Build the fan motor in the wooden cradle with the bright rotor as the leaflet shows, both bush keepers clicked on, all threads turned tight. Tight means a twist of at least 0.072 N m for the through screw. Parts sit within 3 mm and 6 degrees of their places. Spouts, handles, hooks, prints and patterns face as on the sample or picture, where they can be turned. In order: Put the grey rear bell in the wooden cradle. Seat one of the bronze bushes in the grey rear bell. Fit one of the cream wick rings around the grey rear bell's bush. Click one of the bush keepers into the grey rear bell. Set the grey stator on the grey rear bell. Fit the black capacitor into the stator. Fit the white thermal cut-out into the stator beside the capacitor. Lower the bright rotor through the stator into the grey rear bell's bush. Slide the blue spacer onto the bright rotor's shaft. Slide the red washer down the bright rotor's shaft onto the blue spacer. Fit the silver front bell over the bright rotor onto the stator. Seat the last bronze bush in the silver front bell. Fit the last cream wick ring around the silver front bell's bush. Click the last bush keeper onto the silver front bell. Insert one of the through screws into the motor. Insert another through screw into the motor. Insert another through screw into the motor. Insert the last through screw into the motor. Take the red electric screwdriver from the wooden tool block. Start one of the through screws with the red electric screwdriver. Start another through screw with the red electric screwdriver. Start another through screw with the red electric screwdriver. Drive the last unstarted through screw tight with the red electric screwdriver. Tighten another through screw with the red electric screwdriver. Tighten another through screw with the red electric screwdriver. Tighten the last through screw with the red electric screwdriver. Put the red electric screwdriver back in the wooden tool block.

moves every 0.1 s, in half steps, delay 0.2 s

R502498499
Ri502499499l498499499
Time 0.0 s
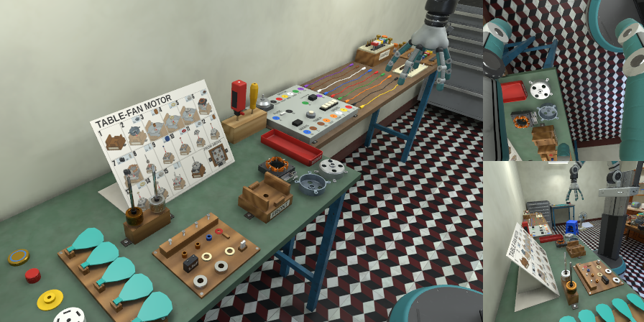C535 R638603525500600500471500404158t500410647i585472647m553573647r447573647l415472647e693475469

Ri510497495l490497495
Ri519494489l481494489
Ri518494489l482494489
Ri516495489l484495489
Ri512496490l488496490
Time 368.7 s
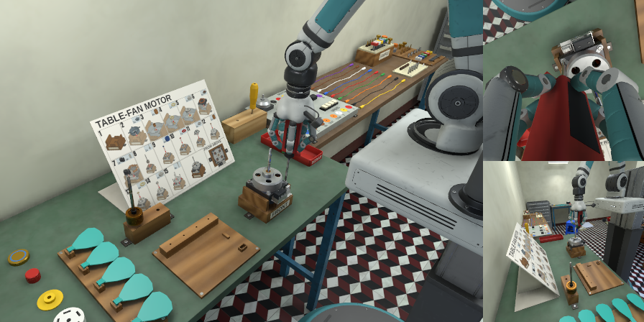C535 R537635470500600501412499548041t500473647i525491646m516522646r482526646l473492646e589489440

R503498499
hold
R503496499r517468478l540502473
R503488499
R503478499
R502464501
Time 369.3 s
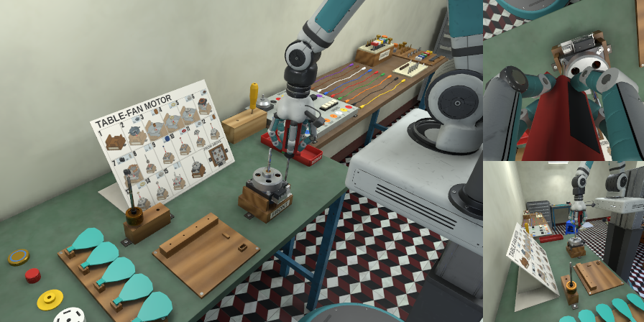C535 R537635470500600501411499545041t500473647i525491646m516522646r482525646l473491646e589489440

R496454507
R479446524
R463450543
R451482555
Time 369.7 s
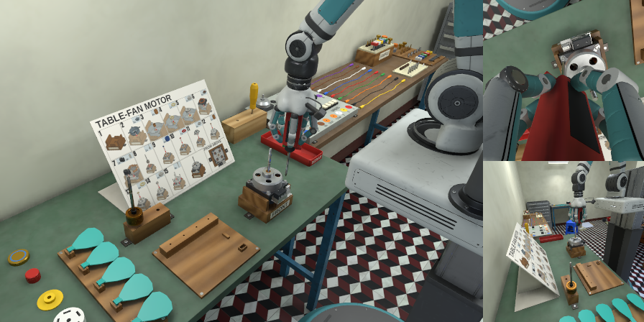C535 R537628470499600500411499545041t500473647i525491646m516522646r482525646l473491646e594488437

R451520555
R462536540
R478532526
R491516511
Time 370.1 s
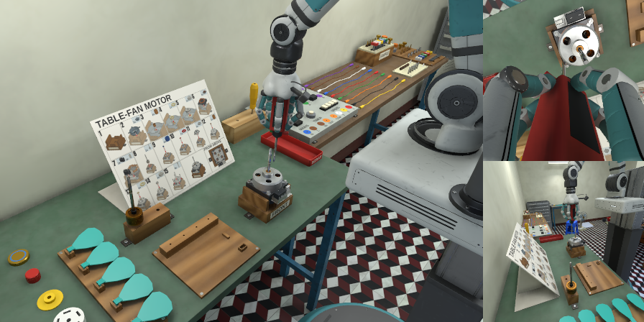C535 R527625480500600500411500545041t500473647i525491646m516522646r482525646l473491646e588490442

R501502503
hold
hold
R504508498
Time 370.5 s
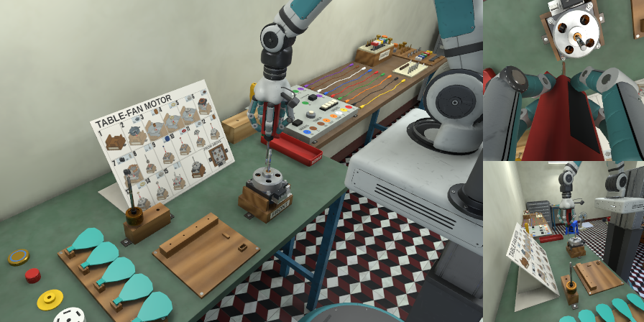C535 R524630484500600500411500545041t500473647i525491646m516522646r482525646l473491646e582492446

R503518495
R503516495501500498500
R503508499
R504502500
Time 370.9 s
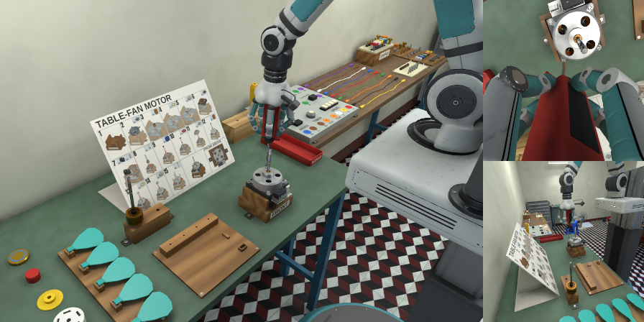C535 R524632483500600500411500545041t500473647i525491646m516522646r482525646l473491646e581493447

hold
hold
hold
R503498499i460513468m482467475r517469479l540501474
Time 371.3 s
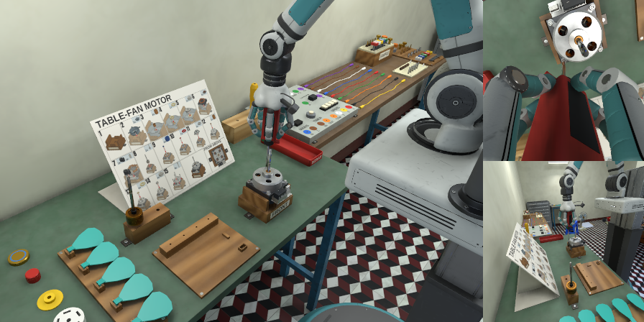C535 R524633483500600500411500545041t500473647i525491646m516522646r482525646l473491646e580494447

R503502499
R504506500
R504506500
R504506500
hold
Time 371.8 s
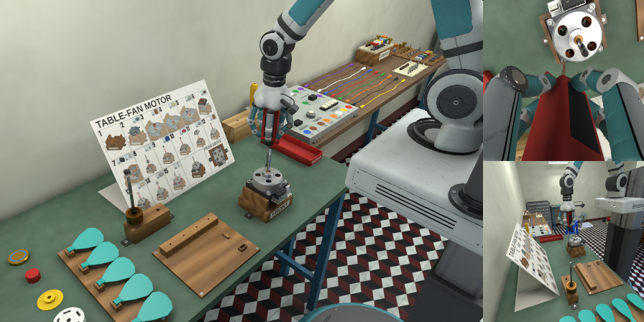C535 R524634483500600501411500545041t500473647i525492646m516522646r482525646l473491646e579494447

hold
hold
R504506500
hold
